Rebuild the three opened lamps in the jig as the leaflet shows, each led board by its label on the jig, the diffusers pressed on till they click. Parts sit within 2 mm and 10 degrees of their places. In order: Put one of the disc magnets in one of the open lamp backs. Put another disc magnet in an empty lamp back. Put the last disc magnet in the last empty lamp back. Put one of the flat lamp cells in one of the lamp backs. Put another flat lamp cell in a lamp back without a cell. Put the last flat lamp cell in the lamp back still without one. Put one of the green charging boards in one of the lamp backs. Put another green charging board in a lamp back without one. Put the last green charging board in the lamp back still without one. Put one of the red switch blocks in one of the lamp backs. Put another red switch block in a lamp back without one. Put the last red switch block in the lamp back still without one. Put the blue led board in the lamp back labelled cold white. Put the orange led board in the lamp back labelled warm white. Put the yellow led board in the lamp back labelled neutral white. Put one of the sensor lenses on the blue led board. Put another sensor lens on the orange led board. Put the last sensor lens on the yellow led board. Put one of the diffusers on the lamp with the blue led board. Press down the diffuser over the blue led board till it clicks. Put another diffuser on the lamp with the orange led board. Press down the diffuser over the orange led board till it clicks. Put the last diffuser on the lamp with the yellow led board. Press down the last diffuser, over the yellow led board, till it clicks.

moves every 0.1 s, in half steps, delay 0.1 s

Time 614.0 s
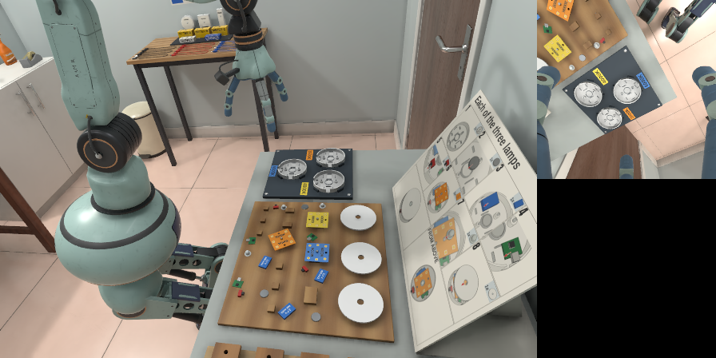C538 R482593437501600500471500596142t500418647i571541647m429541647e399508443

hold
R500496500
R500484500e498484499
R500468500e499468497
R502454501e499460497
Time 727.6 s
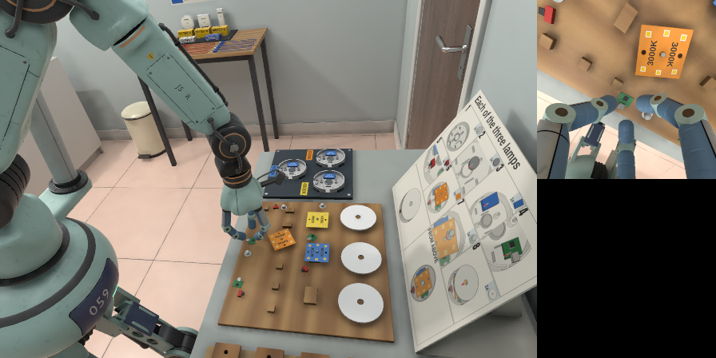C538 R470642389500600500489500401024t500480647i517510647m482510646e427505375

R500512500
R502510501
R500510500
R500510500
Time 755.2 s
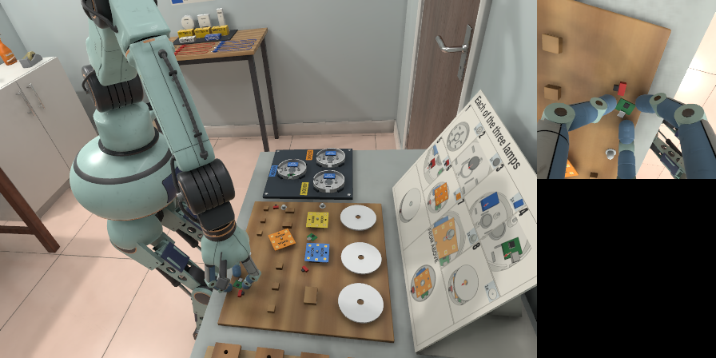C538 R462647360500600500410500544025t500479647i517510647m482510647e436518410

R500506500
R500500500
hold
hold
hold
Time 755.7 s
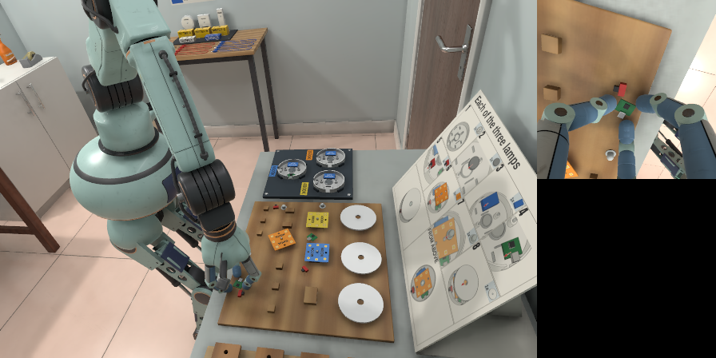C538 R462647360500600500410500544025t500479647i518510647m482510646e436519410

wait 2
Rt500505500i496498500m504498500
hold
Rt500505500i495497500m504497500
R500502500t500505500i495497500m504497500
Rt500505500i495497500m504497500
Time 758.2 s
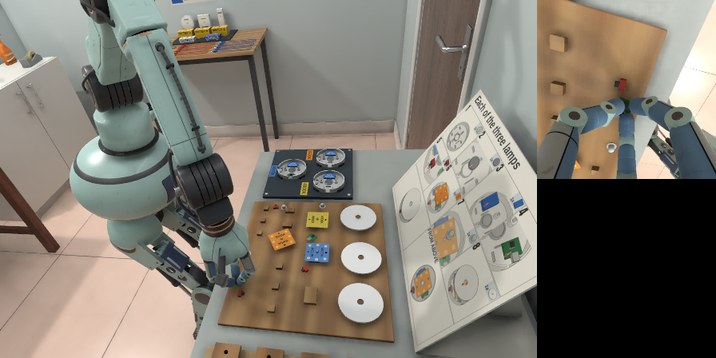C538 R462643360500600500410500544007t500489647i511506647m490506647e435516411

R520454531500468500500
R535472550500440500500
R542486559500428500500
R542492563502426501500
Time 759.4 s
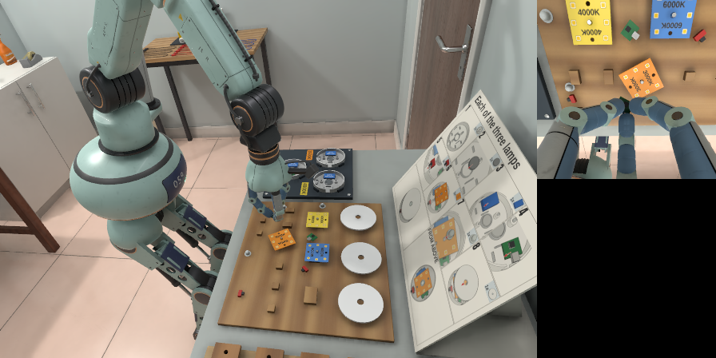C538 R485632394500600500440500420007t500489647i511506647m490506647e441506433

R542498563502426501500
R542500563502426501500
R542500563501426498500
R543498561501428498500
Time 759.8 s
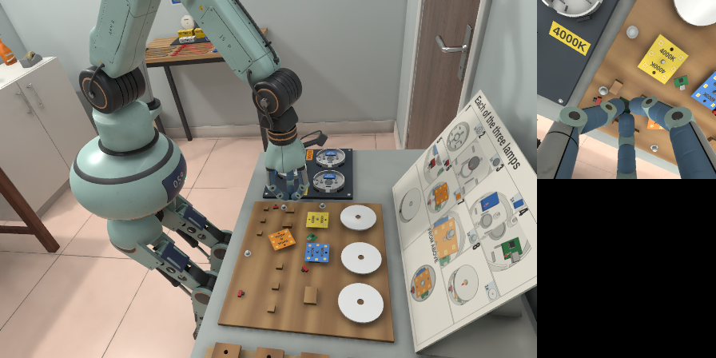C538 R495632408500600500493500400007t500489647i511506647m490506647e445506439

R543498561500428500500
R542498563502426501500
R542498563502426501500
R543498561501426498500
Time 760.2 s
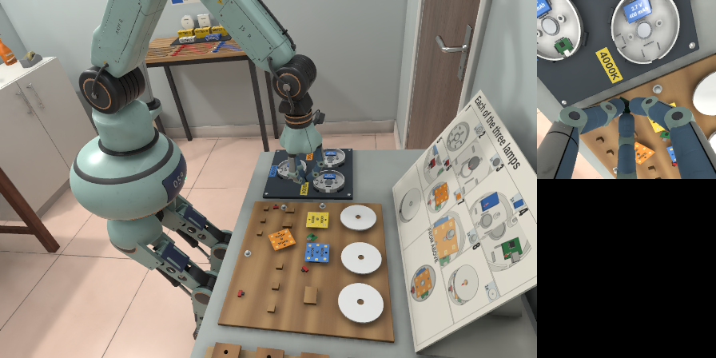C538 R504632422500600500548500412007t500489647i511506647m490506647e449507446

R542498563501426498500
R542498563502426501500
R544502564502424501500
R544506564500430500500
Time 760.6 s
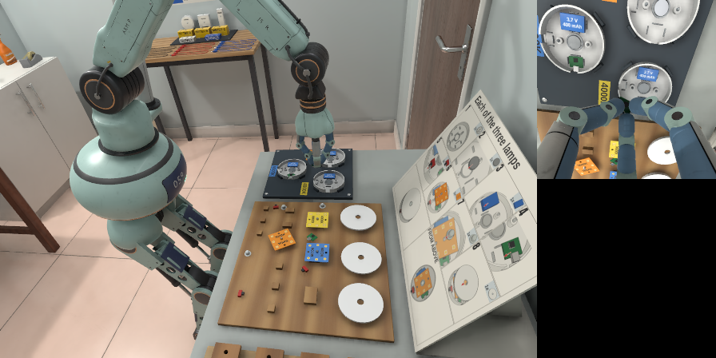C538 R514631436500600500587500451007t500489647i511506647m490506647e453509452

R542518563501456498500
R538532557501482498500
R523542535
R509542510
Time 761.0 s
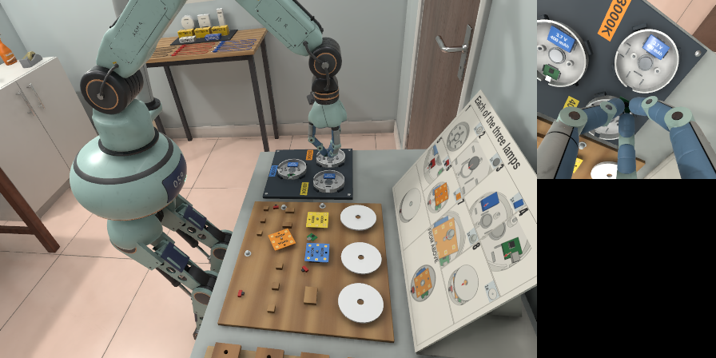C538 R523635450500600500599500485007t500489647i511506647m490506647e459515458

R502526501
R498508499
hold
hold
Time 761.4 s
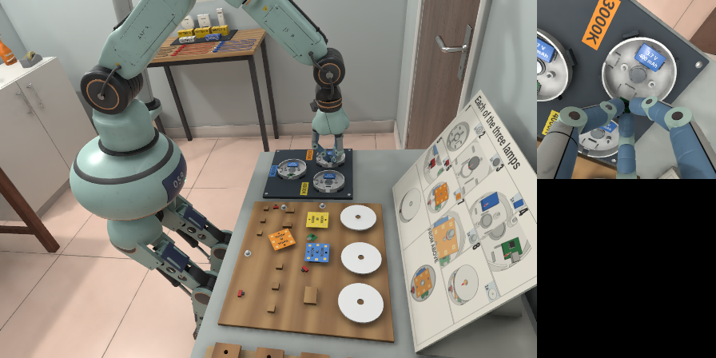C538 R524641451500600500599500485007t500489647i511506647m490506647e462518458

R500500500498500499500
R498500506487500495500
R498500512474500490500
R497500514468500488500
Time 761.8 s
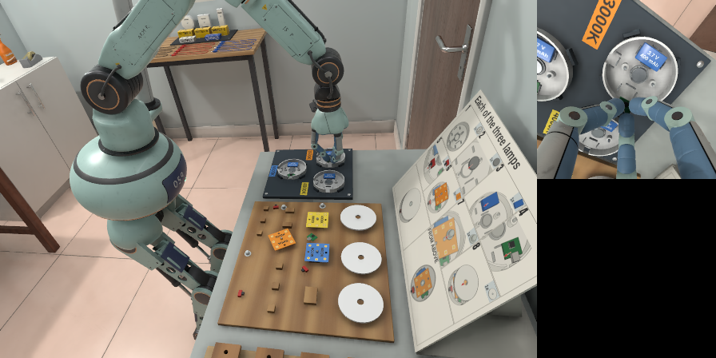C538 R524641451502600496599497485007t500489647i511506647m490506647e462517459

R497502514468500488500
R499502515468500488500
R499500515470500489500
R499502508479500492500
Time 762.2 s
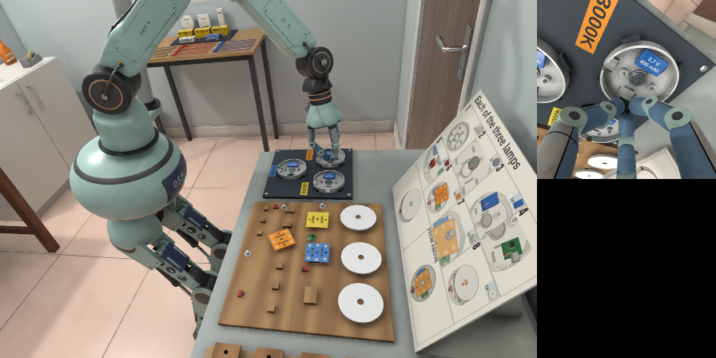C538 R523641454511596473598485487007t500489647i511506647m490506647e461516467

R499506502
R500508500
R500508500
R500508500
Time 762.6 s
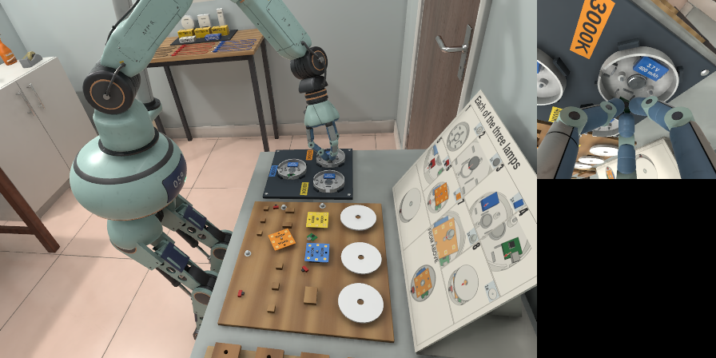C538 R523642455514592464597481488007t500488647i511506647m490506647e461517470

R500506500
hold
hold
hold
R498504499
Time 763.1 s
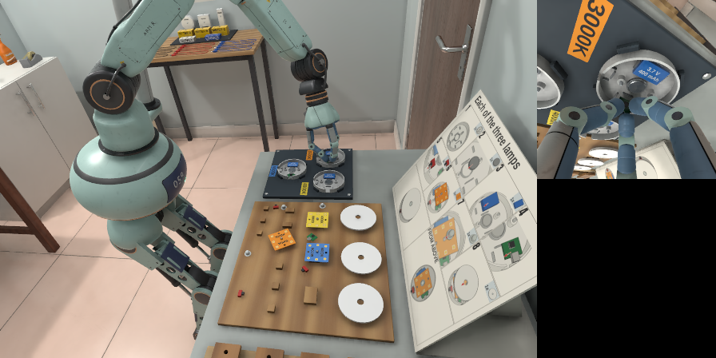C538 R523643455514592464598481488007t500488647i511506647m490506647e462518471

R496506499
R498506499
R500504500
R500504500
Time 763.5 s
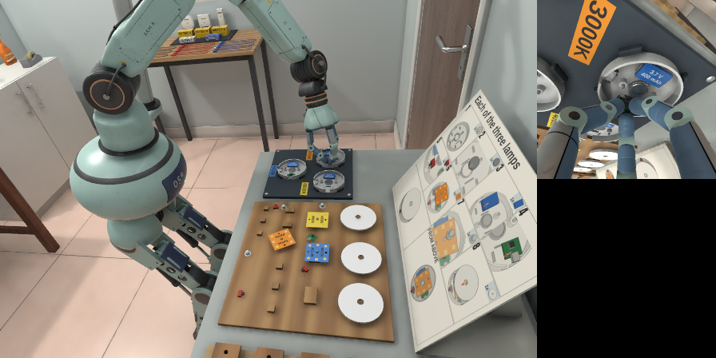C538 R523645455514592464598481488007t500488647i511506647m490506647e462518470

hold
R500502500
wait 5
Rt500508496i490494494m509494495
Rt500503497i495497496m504497497
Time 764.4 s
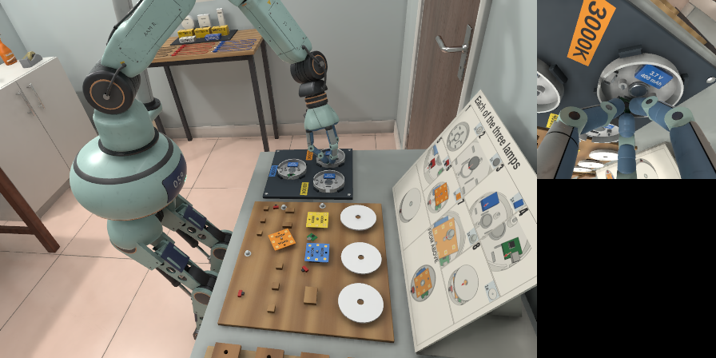C538 R523645455514592464598481488007t500489647i511506647m490506647e462518470

Rt500498499i500501498m498500499
Rt500496500i502502500m496502500
Rt500496500i503502500
Rt500496501
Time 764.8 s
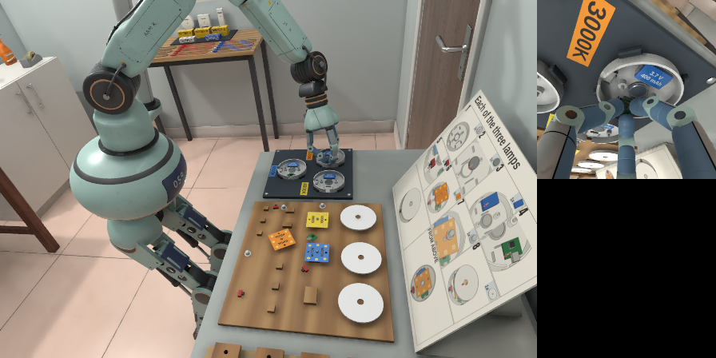C538 R523645455514592464598481488009t500488646i511507646m489506646e462518470

R500498500t500496501i501500500
R498494499t500496502
R498484499507500503500t500488501i506503500m494503500
R499472497522500509500t500493500
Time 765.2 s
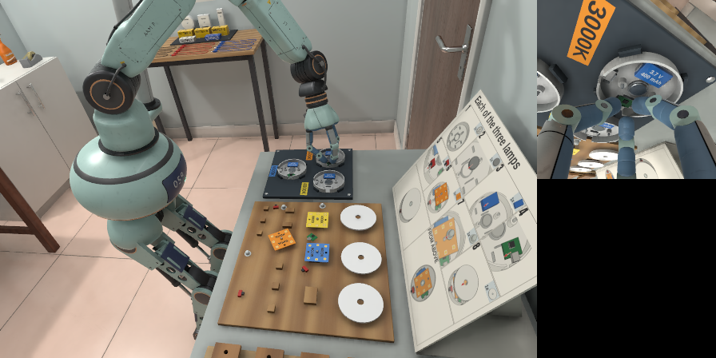C538 R523644455514592464598481488015t500484647i513508647m486508647e462518470

R501464496532500512500t500496500i505503500
R502456494536500514500t500501500
R503462499528500511500
R502480501515500506500
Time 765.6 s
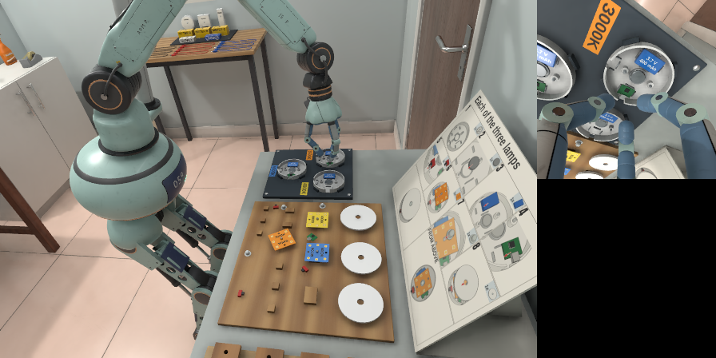C538 R522637454506598484599491486028t500477647i519511647m481511647e458513464

hold
hold
R499478491500506500500t500495500i505503500m496503500
R493456478499514502500t500483500i515509500m485509500
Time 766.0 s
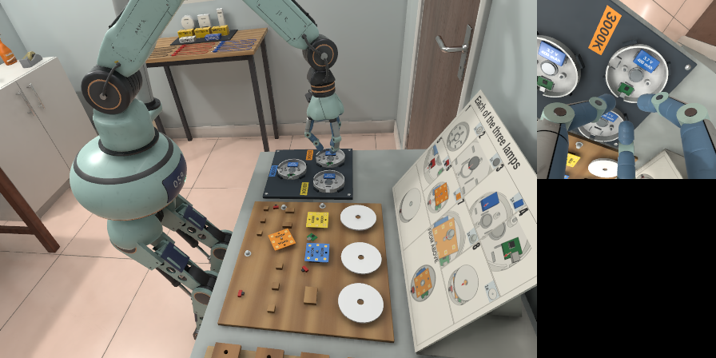C538 R523635455504599490599495485028t500478647i519511647m481511647e458513463

R482462446498536506500t500483500
R473482415497560507500
R468496400498570510500i505503500
R466502397500572511500
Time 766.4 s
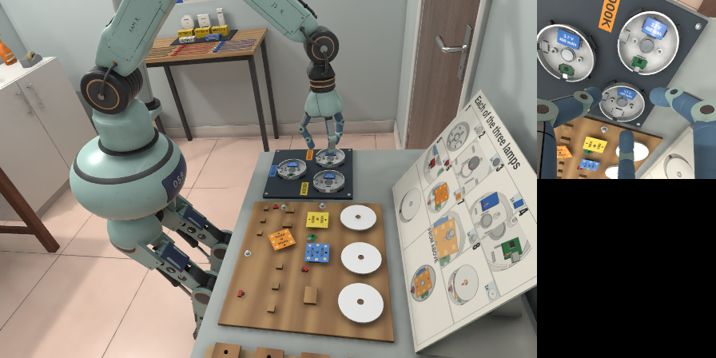C538 R519628444498599489591497459060t500461647i533519647m467519647e455510458

R465504395500570511500
R466504397500570511500
R466504397503570510500
R465506395505572508500
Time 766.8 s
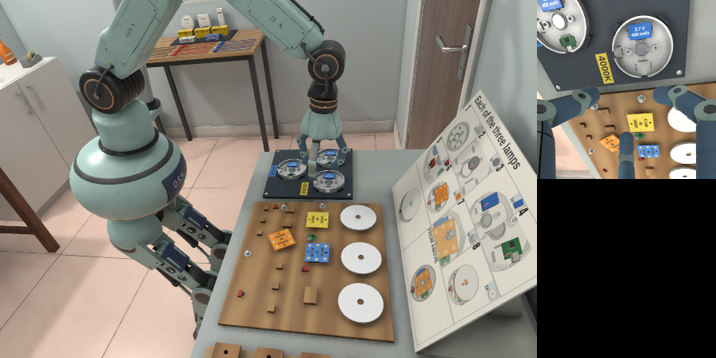C538 R511628421485599495557504418063t500460647i535520647m466520647e456514447

R465506397505570508500
R465510397505566508500
R470524411504552506500
R475538431503536503500
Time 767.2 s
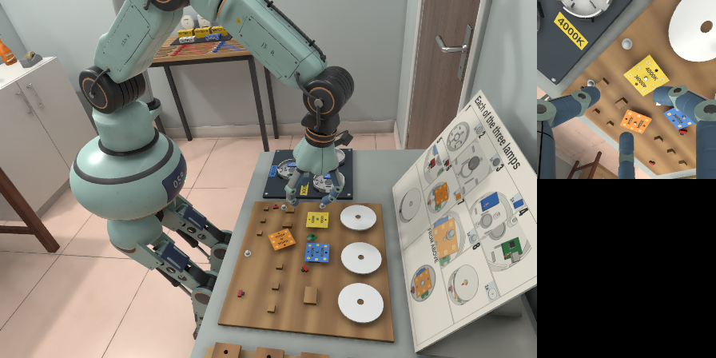C538 R503629398480598509507511401064t500460647i535520647m466520647e455520431

R487544461502518501500
R496542488500506500500
R500526500
hold
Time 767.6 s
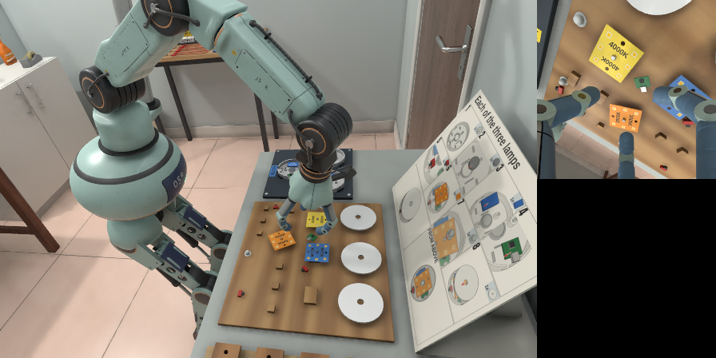C538 R500638389480597515489513401064t500460647i535520647m466520647e456528423

hold
hold
hold
R500502504
R499504508498500499500
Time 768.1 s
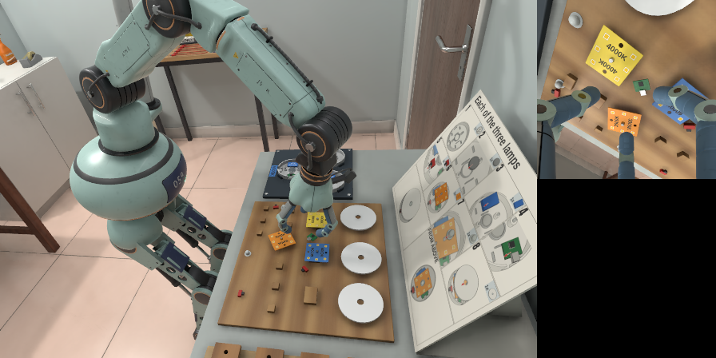C538 R500639389481597514489512401064t500460647i535520647m466520647e457528423

R498506506
R499508502
R500512500
R500512500
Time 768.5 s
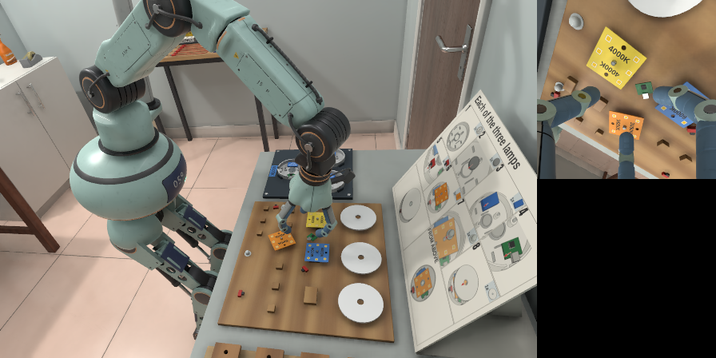C538 R500641390481597514489512401064t500460647i535520647m466520647e457528424

R500512500
R500510500
R500510500
R500508500
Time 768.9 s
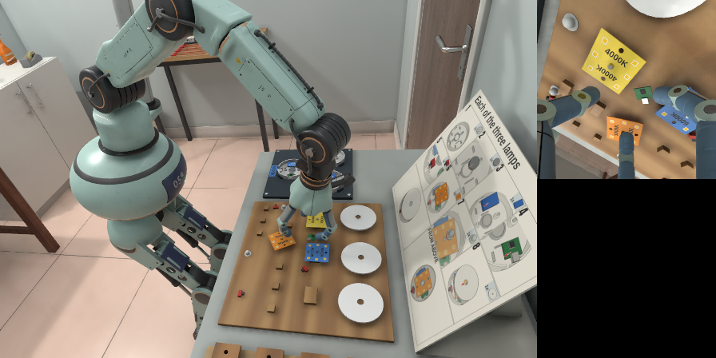C538 R500643390481597514489512401064t500460647i535520647m466520647e458530423

R500506500
R500506500
R500506500
R500506500
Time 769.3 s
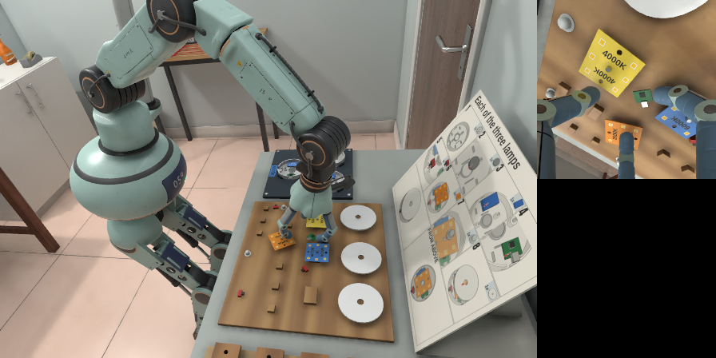C538 R500645390481597514489512401063t500460647i534520647m466520647e458531423

R500500500
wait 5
R497500501
R494500504
R489500506
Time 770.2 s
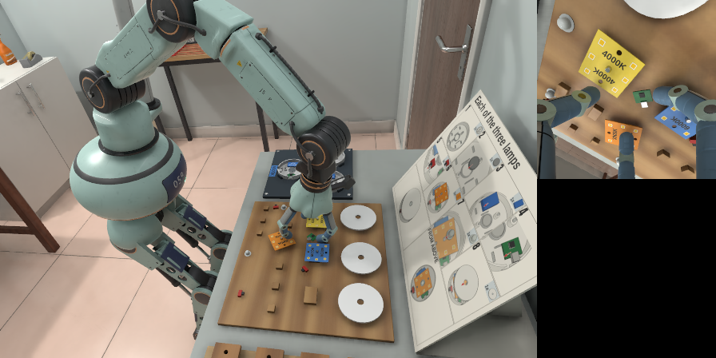C538 R500645390481597513489512401064t500460647i535520647m466520647e458530423

R488500510
R488500510
R488500508
R489500506500500500500
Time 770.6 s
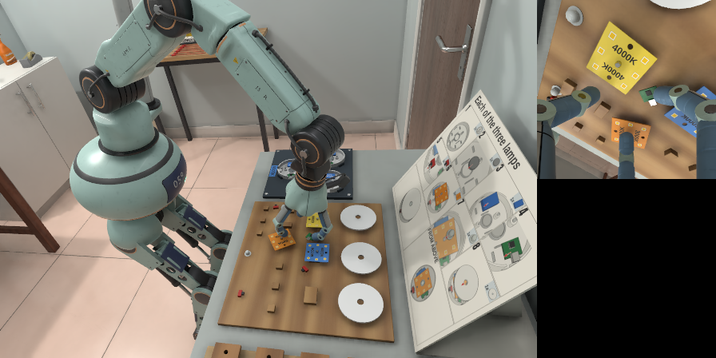C538 R497645392481597513489511401064t500460647i535520647m466520647e457528424

R501490498493500491500
R512480490484500479500
R518478487482500474500
R516482485483500476500
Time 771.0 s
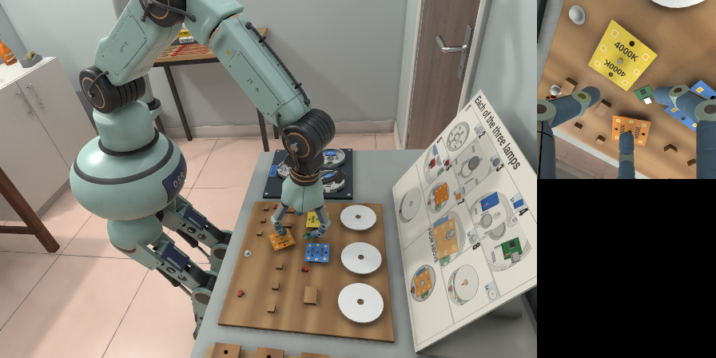C538 R498643391489599508490507401064t500460647i535520647m466520647e454523426

R511490489490500486500
hold
hold
R503502499500474500500t500507500i495497500m506497500
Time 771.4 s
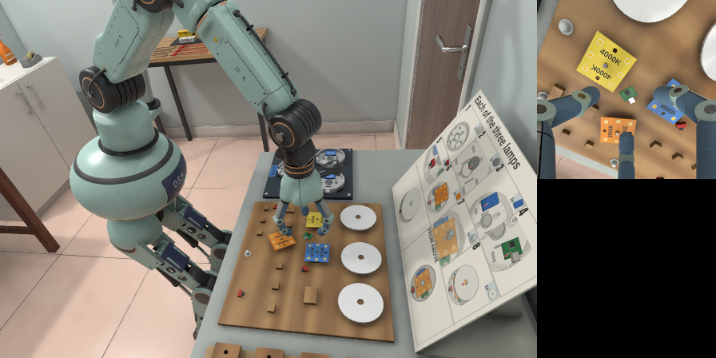C538 R500640389500600500490500401064t500460647i535520647m466520647e451518428

R505504498500450500500t500513500i490494500m511494500
R505504498500444500500t500513500i490494500m511494500
R503504497500442500500t500513500i489494500m511493500
R501506496500442500500i489494500m510494500
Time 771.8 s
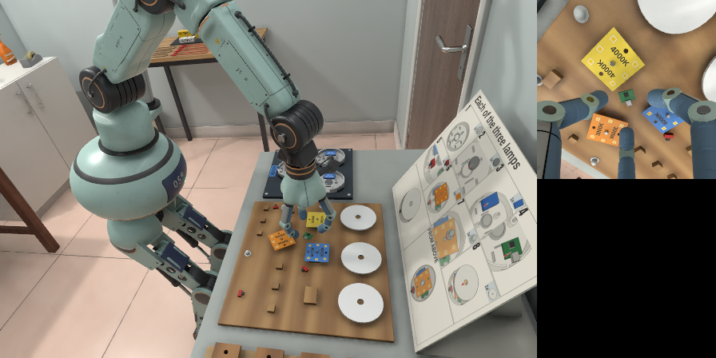C538 R501641389500600500519500402044t500471647i527516647m474515647e452519427

R501506498500446500500t500506500i491495500m505497500
R500502500500466500500t500504500i495497500m505497500
R500500500t500504498i496498498m505497498
Rt500510496i490494495m512493494
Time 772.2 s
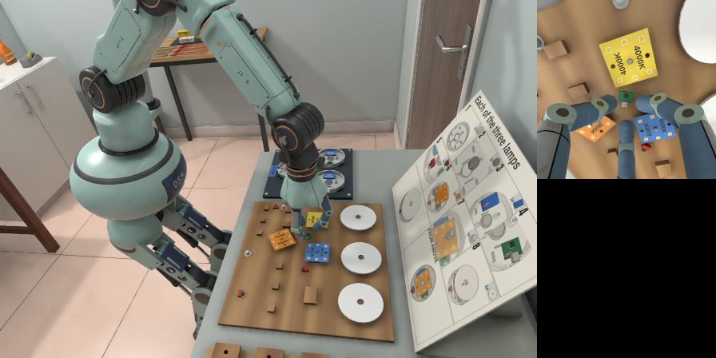C538 R501642388500600500554500416024t500480647i517510647m482510647e452520427

Rt500501500i499499500m501500500
hold
R499506502500502500500m495503503
R499510502501504498500
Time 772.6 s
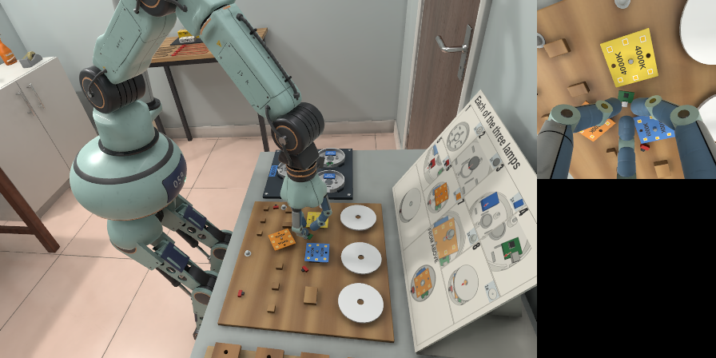C538 R501642388500600500554500416015t500484646i513508646m487508646e452520427

R499512502t500499500
R500510500
R500510500
R500512500
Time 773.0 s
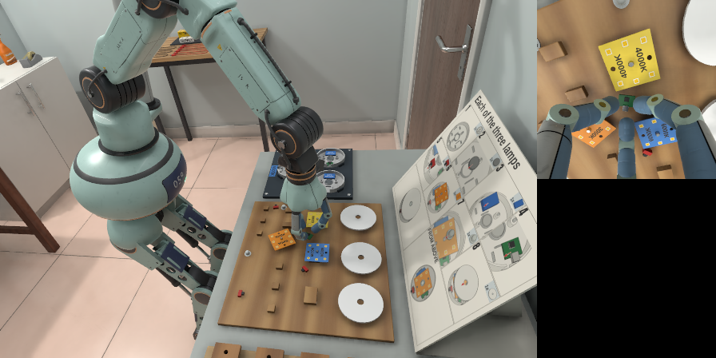C538 R501644388500600500552500415019t500482647i515508646m485509647e453521427

R499510502
R500508500
R500506500
R500506500
